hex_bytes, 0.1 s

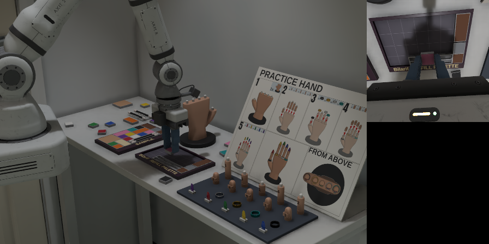R -61 680 1600, 0 100 1, 63 1 -78, 27. Base. Camera 737, -1 35 93, 100 4 0

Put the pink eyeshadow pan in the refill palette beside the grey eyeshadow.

81588F83C800800800C5B800800800
